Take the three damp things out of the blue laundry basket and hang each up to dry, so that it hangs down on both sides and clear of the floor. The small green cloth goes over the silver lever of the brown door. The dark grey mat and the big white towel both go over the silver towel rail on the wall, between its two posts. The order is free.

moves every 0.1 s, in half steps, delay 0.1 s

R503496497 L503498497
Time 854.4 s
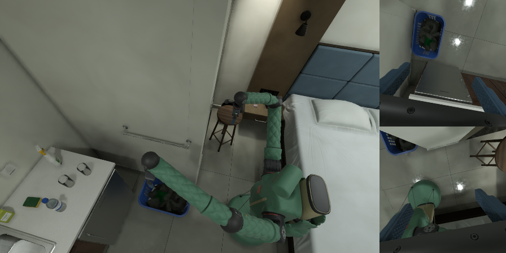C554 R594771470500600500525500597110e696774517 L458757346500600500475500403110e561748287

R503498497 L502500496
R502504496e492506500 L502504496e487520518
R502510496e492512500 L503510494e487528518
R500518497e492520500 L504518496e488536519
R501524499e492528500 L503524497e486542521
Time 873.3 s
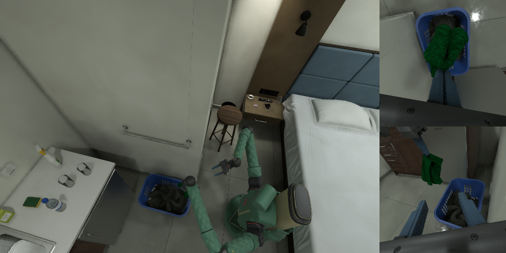C554 R563883400410533472470502595055e666890524 L504882373481597514440500420002e563853250

R448532426489490535500 L547414481501506501500e527478494
R452528427489490535500 L546414482501504501500e527478494
R460522439490490531500 L539428483501502501500e521482497
R471516454494492522500 L530446488501502501500e513488499
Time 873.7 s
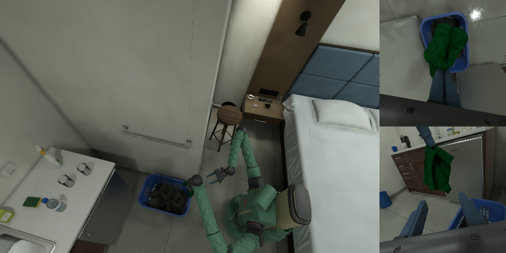C554 R551890385407508463463501593055e646893521 L514864369480597515438499422002e569848248

R484508471495494513500 L519466494
hold
L503498497
hold
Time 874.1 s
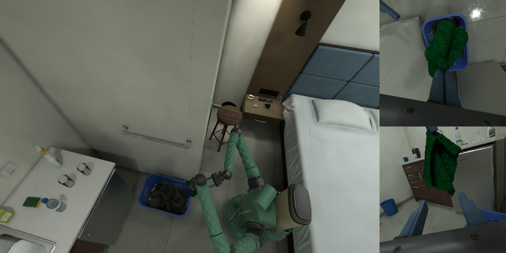C554 R548892380409500460460500591055e641895520 L517859368480597516437500422002e571847248

hold
hold
R501496499 L501498499
hold
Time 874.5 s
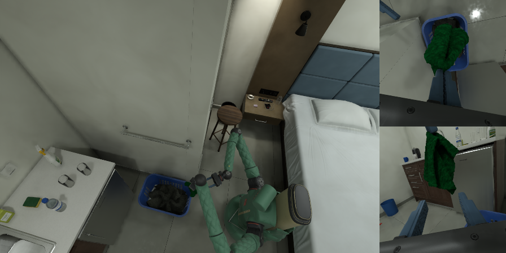C554 R548892380409500460460500591055e640895520 L517859368480597516437500422002e571847248

L501498499
R501496499
hold
hold
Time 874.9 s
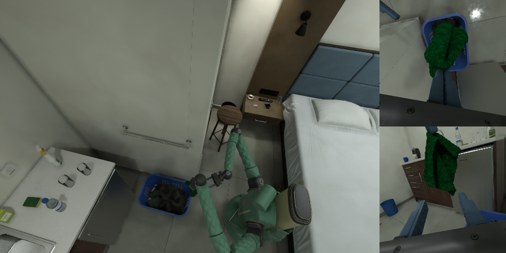C554 R548891380408500460460500592055e641895520 L517859368480597516437500422002e571847248

hold
hold
hold
hold
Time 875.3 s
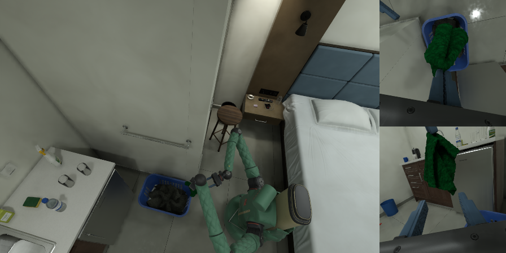C554 R548891380408500460460500592055e641895520 L517859368480597516437500422002e571847248

hold
hold
hold
hold
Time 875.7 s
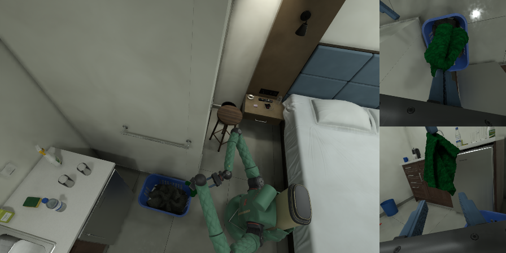C554 R548891380408500460460500592055e641895520 L517859368480597516437500422002e571847248

hold
R480510496501496501500
R456522494501492501500
R434536493500488500500e460540499
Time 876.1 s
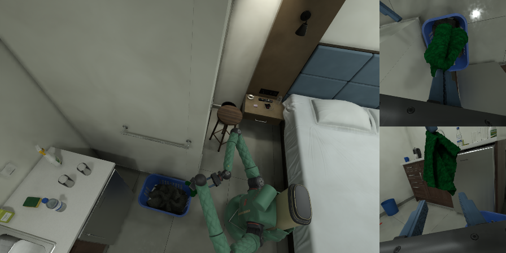C554 R544894380410500457457500590055e638898520 L517859368480597516437500422002e571847248

R424540492500486500500
R421538486501486499500
R426528482500488500500
R437516476e447520481
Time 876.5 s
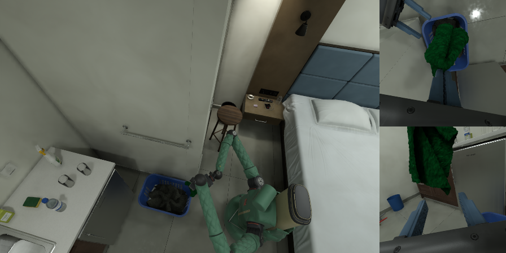C554 R527902377414500449449500586055e628906519 L517859368480597516437500422002e571847248

R446508474500498500500
R454498471
R453498470
R463498475 L501498499
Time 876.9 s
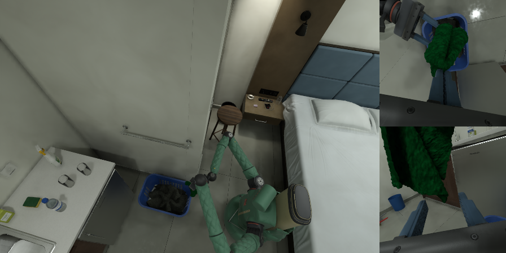C554 R516903372415500448448500585055e618906513 L517859368480597516437500422002e571847248

R472498479
R485496490
hold
hold
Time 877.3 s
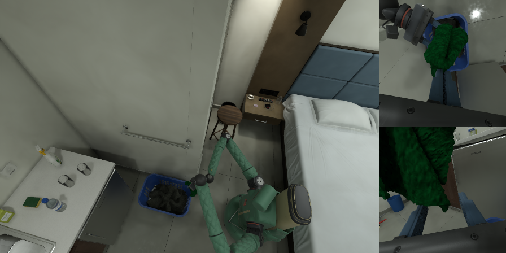C554 R512903369415500448448500585055e614906511 L517859368480597516437500422002e571847248

hold
hold
hold
hold
hold
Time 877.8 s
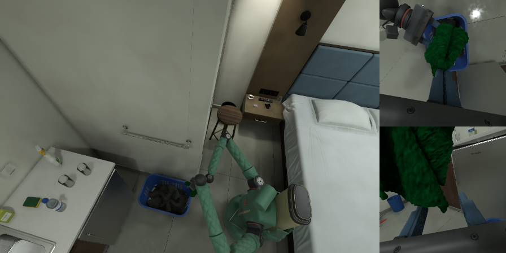C554 R512903369415500448448500585055e614906511 L517859368480597516437500422002e571847248

hold
hold
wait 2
R501492499501500501460
R501488499501500501460
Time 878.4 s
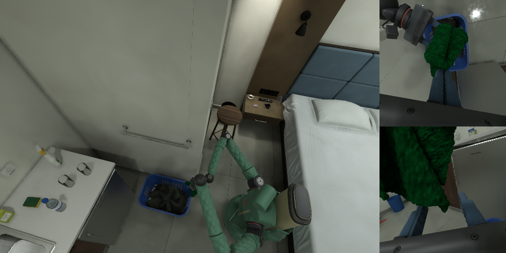C554 R512903369415500448448500585055e614906511 L517859368480597516437500422002e571847248

R501490499500500500460
R501496499500500500466e499498499
hold
hold
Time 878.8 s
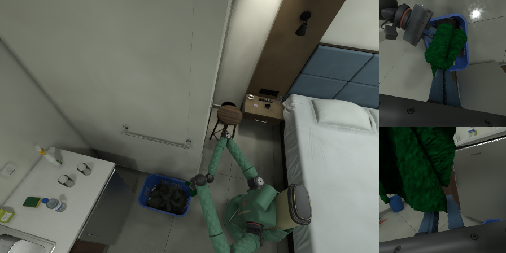C554 R512902369415500448448499585005e614904510 L517859368480597516437500422002e571846248

hold
hold
hold
hold
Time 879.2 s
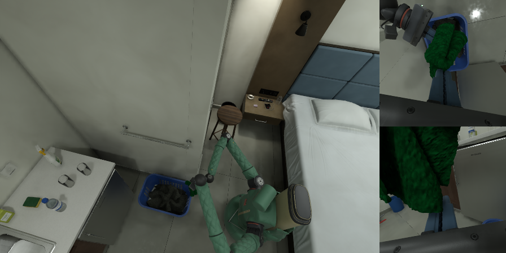C554 R512902369415500448448499585002e614904510 L517859368480597516437500422002e571847248

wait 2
R501496499
hold
L501498499500502500540
R508492503500500497500 L499498499500500500540
R519484512503502494500 L496498498500498500540
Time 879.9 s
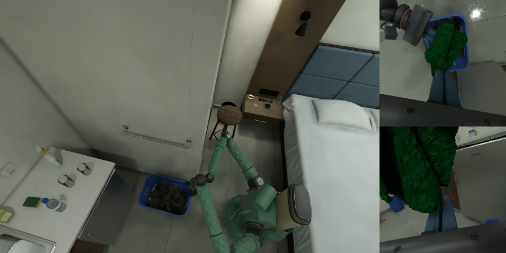C554 R512902370415500448448500585002e615904511 L517859368480597516437500422012e571847248

R533472521506504489500 L493496498501496501540
R544464527508506485500 L490496498503494500540
R550460530509508483500e575422504 L482506498504490499540
R550462533509508483500e578426501 L472520499504482499500
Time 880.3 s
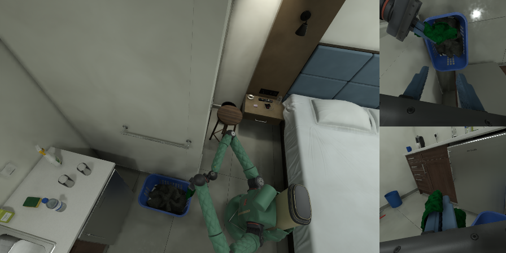C554 R521895375413511452451500587002e628890512 L514860368479596516441501419071e570847248

R547462533509506483500e578434501 L462536500507474499500
R548462534509506483500 L453548503509468497500
R550464536509508483500 L446556501510466496500e480518505
R548464537509508481500 L446560501511464498500e481516506
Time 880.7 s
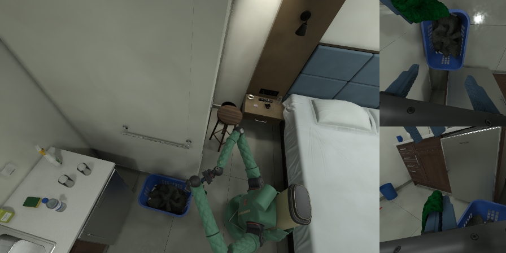C554 R531888383413524457456500590002e646878513 L504870369478596517460507409082e567849248

R548464540509508483500 L446558501511462498500e479518506
R548466543509508483500 L446558501511462498500e476518509
R546468547509510486500 L445560502510464496500e476518512
R544470547509510486500 L449556501510466496500
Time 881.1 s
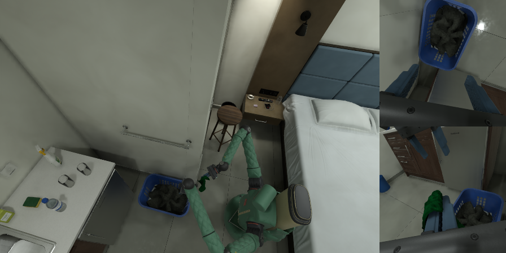C554 R541881393414537464461500592002e661873514 L492883369475595518487515402082e564852249

R542472548510510488500 L450556502510464499500
R542472551510512488500 L450560502510464499500
R541472552509512489500 L453560503511464498500e478516518
R542474554509510489500e523524516 L455560501511464498500e479516519
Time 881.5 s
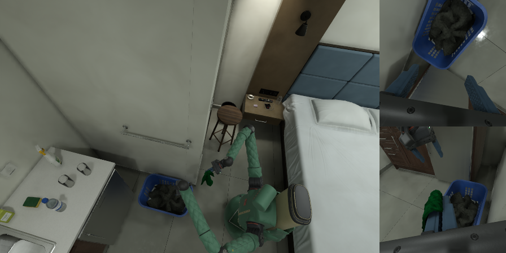C554 R550876404416546473468497595002e670875517 L481896371473594518513523403082e560855252

R542474554509510489500e515528519 L457562504510464496500e478516523
R540476555510510488500 L459566506510464496500e476518525
R541474552509510489500e515522513 L462566506511464498500
R542472554509512489500e508526514 L466566504511464498500
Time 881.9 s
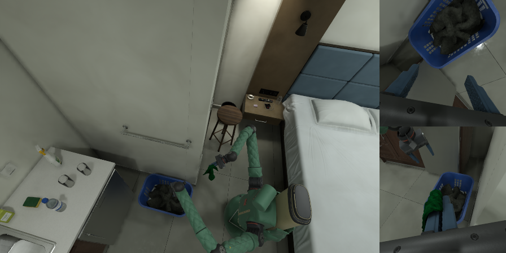C554 R559871416418555482474493596002e675880521 L472911372470594518540529413082e557858255

R539476554510512488500 L469566507509466497500
R542474554510512488500 L469570507509464497500
R542474554509510489500e512516510 L470570509511464498500e468532524
R540476555509510489500e502522511 L470572509511464498500e458546517
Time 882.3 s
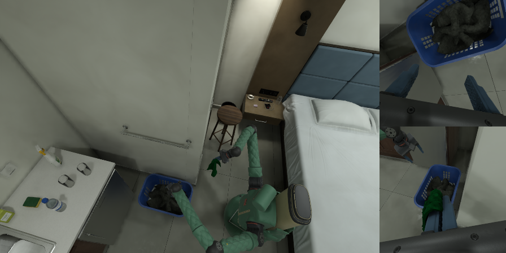C554 R568866428422563492481488597002e679884523 L465926374468593516561533429082e552862260

R536478559509512486500 L469574507511464498500
R537480561510512488500 L470572509511464498500e465538527
R536480562510508490500 L473566509509464497500e461550523
R532482563513502491500 L471568507509464497500e459552524
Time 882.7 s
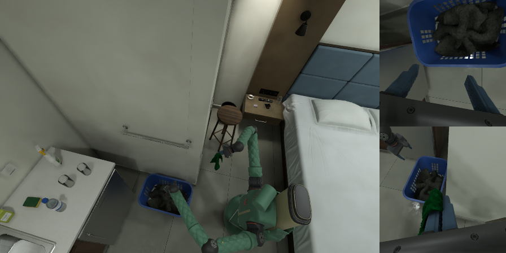C554 R576862441428569502487483598002e683887525 L459942376466593514579536450082e545870263

R526486563516496491500 L469572507511464498500e468542530
R524486565517490492500 L470572509511464498500e470540533
R524490567517488495500 L473570509513464499500e464556523
R519492567519486496500 L471566507513466502500e465554519
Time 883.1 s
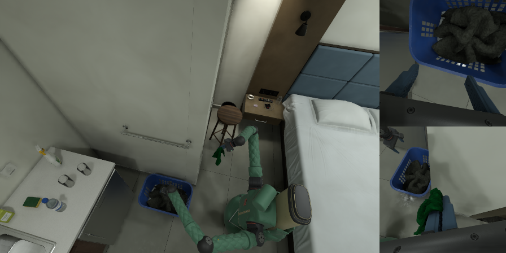C554 R581860456432573506479473594002e687893527 L452958379464593512590538476082e539879268

R516492567519486496500 L470564503514466506500e474542522
R515494566517486495500 L473560506512466508500e472548517
R516496570517486495500 L472564505514466509500e470556517
R513496570519486494500 L470566506515466508500e472554520
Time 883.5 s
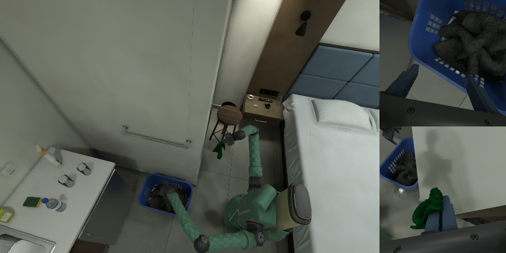C554 R584859471433574508468462587002e692900530 L446973380457590511590543504082e534888270

R513496567519486496500 L473560506515466508500e471562519
R513494567519486496500 L473560506514466509500e472560520
R514494568517486495500 L472564505514466509500e476550530
R514496568517486495500 L473562506515466508500e477548535
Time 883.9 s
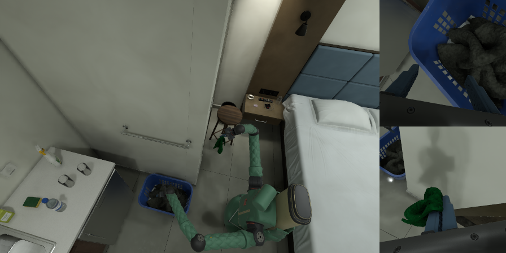C554 R587859486435576510458453578002e695905531 L440987381450586509584546530082e529898274

R514496568519486496500 L472562505515466508500e474570524
R513494570520486495500 L473564503512466508500e476572525
R513494567519486494500 L473564503512466508500e482560533
R514494568517486495500 L472562505515466508500e484552542
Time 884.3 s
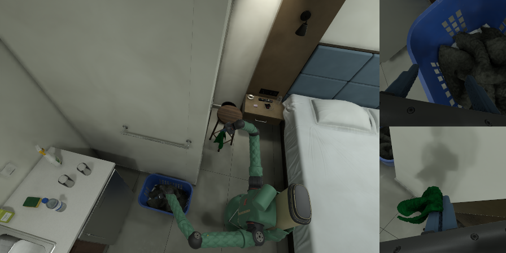C554 R589859501437577513448446566002e698910533 L433999383444583504570545555082e525910279

R514494568517486495500 L473560503515466508500
R513494570519484496500 L473564503514464509500
R513494567519486496500 L474562505514466509500
R514496568517486495500 L474562505514466509500
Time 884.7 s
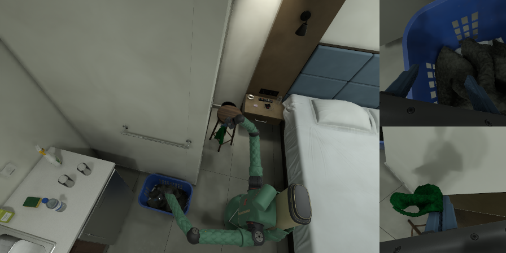C554 R592858517438577515439440552002e699914533 L427999384439579497551542575082e522919287

R514494568519486494500 L473562503515466508500
R513494567517486495500 L474562505514466506500
R514494568519486496500e510510502 L474562502512466508500e494590541
R513496570519486496500 L474562505514466509500e494598541
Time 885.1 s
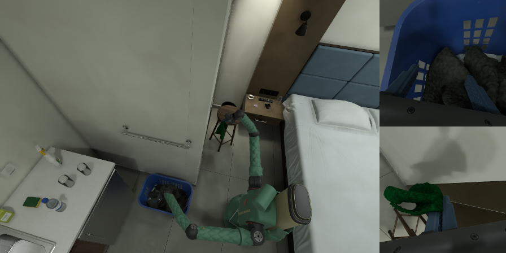C554 R595858532439577518432437538002e701916534 L422999385437577489528535589082e521933295

R512492563517486495500 L476558501512468508500e500582544
R510494548513490496500 L481544504511476506500e503558544
R509496530509494497500 L490526501507484505500
R505496512 L497508500
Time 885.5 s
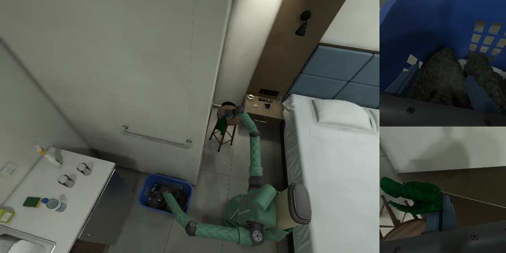C554 R597858543440577521428436526002e702918534 L417999385437575483509529595082e521945301

L500498500
R502494496501500501500
hold
hold
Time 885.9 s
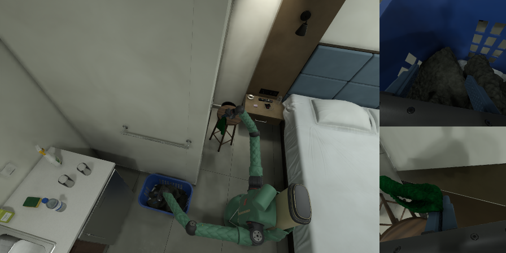C554 R597857543439577521428436525002e702917534 L417999385436575483509529595082e521945302

hold
hold
L500494497
R500496494
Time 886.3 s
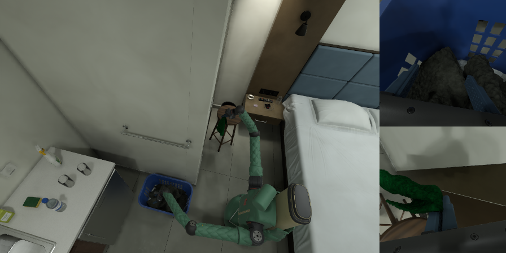C554 R597858543439577521428436525002e702917534 L417999385436575483509529595082e521945302

hold
L500498500
R501496499
hold
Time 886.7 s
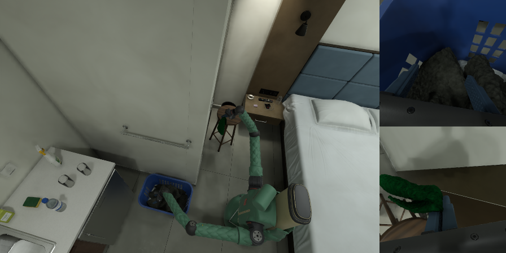C554 R597858543439577521428436525002e702917534 L417999385436575483509529595082e521945302

hold
hold
hold
hold
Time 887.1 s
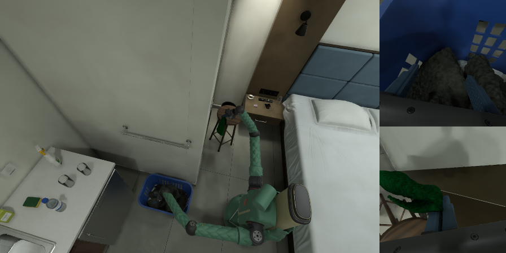C554 R597857543439577521428436525002e702917534 L417999385436575483509529595082e521945302

hold
hold
hold
hold
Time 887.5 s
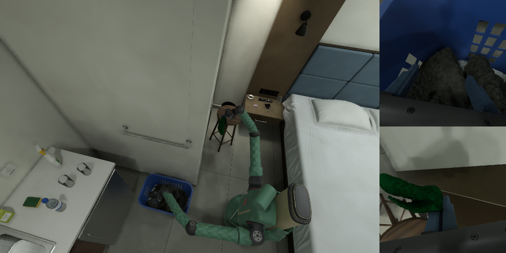C554 R597857543439577521428436525002e702917534 L417999385436575483509529595082e521945302

hold
hold
hold
hold
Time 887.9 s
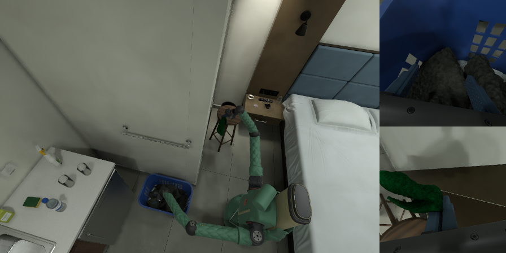C554 R597857543439577521428436525002e702917534 L417999385436575483509529595082e521945302

hold
hold
hold
hold
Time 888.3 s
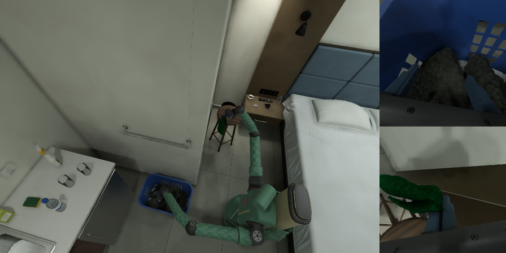C554 R597857543439577521428436525002e702917534 L417999385436575483509529595082e521945302

hold
hold
hold
hold
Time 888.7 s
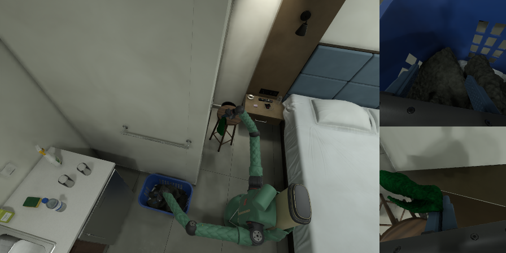C554 R597857543439577521428436525002e702917534 L417999385436575483509529595082e521945302

hold
hold
hold
hold
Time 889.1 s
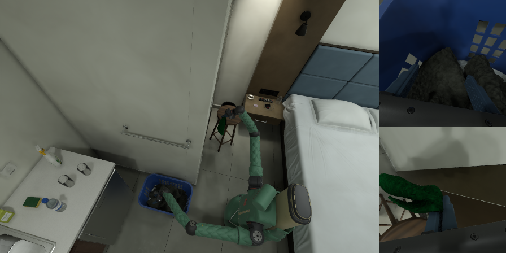C554 R597857543439577521428436525002e702917534 L417999385436575483509529595082e521945302

hold
hold
hold
hold
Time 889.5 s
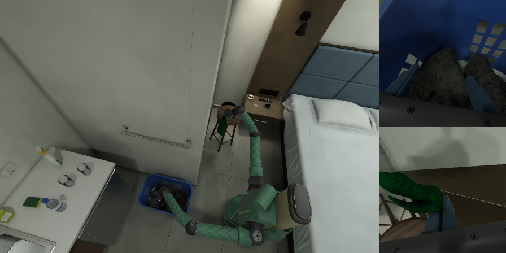C554 R597857543439577521428436525002e702917534 L417999385436575483509529595082e521945302

hold
hold
hold
hold
